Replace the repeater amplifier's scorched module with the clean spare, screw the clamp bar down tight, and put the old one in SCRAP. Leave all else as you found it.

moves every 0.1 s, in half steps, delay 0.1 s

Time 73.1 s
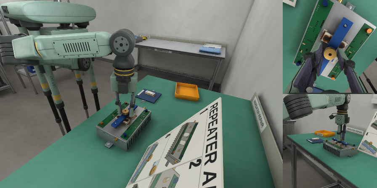C531 R488582353500600500400500503032e400533366

R500500500500618500500e498500500
R500498500500616500500e500502498
R500500500500614500500e500500500
R498500500500616500500e500506498
R500498500500616500500
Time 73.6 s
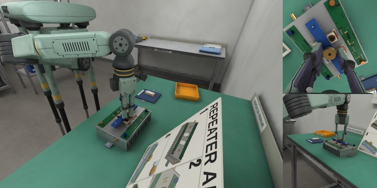C531 R488582352500600500461500592032e399533366

R500500500500616500500e500504498
R500500500500616500500
R500500500500616500500e498502500
R500500500500614500500e498502500
R500500500500618500500e500500500
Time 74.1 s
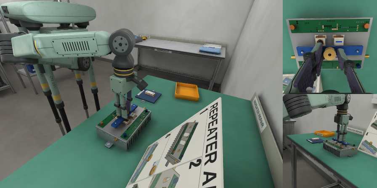C531 R488582353500600500560500580032e399532366

R500500500500618500500e500504498
R500498500500616500500
R500500500500614500500e502504498
R500500500500616500500e502500500
R500502500500616500500e502504498
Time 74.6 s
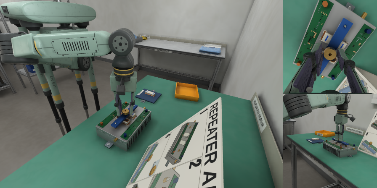C531 R488582353500600500599500488032e399532366

R500500500500616500500e500500500
R500498500500614500500
R500500500500616500500
R500500500500608500500
R500500500500570500500
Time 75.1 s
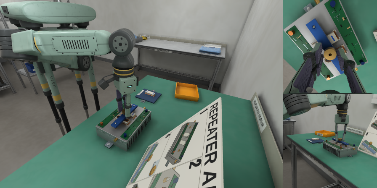C531 R488582353500600500539500408032e399530367

R500500500500528500500e500498500
R500500500
R500500500
R500500500500498500468
hold
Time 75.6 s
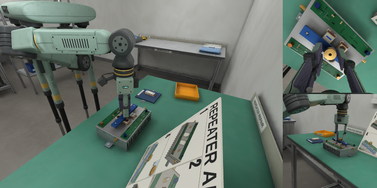C531 R488582353500600500519500402032e399528368

R500500500500500500500
hold
hold
hold
hold
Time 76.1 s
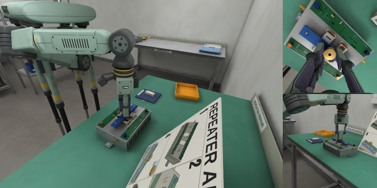C531 R488582352500600500519500402024e399528368

hold
R500500502500492500500
R500500502500454500500
R500500502500412500500
R500500502500388500500
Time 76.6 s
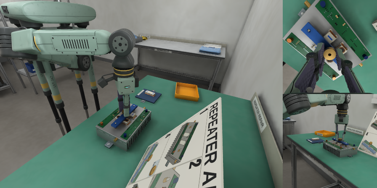C531 R488582352500600500539500408024e399529368

R500500502500384500500
R500500502500382500500
R500500502500384500500
R500500502500380500500
R500500502500384500500e504534488
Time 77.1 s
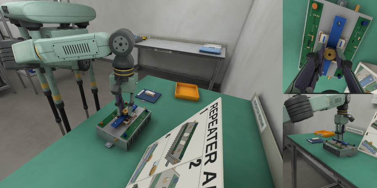C531 R488582352500600500599500488024e399536364

R500500502500384500500
R500500502500384500500e502506498
R500500500500384500500
R500500500500384500500
R500500500500384500500e498494502
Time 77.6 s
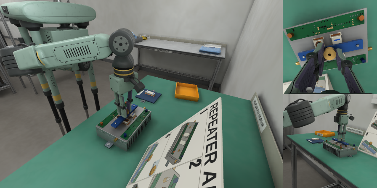C531 R488582352500600500569500573024e400541363

R500500500500384500500
R500500500500384500500
R500500500500382500500e498496502
R500500500500384500500
R500500500500384500500
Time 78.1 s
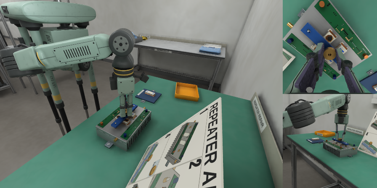C531 R488582352500600500461500592024e400542363

R500500500500384500500e498496502
R500500500500384500500
R500500500500384500500e502498500
R500500500500384500500e500494502
R500500502500384500500
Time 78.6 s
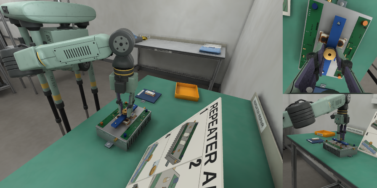C531 R488582352500600500401500513024e401542363

R500500502500384500500e502506498
R500500502500384500500e500494502
R500500502500384500500
R500500502500386500500
R500500502500392500500
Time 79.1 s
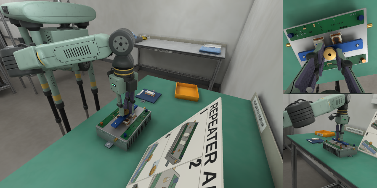C531 R488582352500600500439500421024e400542363

R500500502500428500500
hold
hold
hold
R500502502500500500510
R500502502500500500508
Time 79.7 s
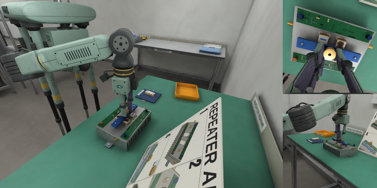C531 R488582352500600500476500403024e401545362

hold
R500500500
R500498500500526500500
R500498500500570500500e497478506
R500500500500604500500
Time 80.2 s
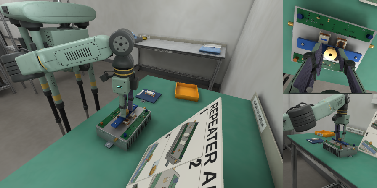C531 R488582353500600500471500404032e401545362

R500500500500614500500
R500500500502616500500
R500500498500616500500
R500500500500616500500
R500500500500618500500e494464515
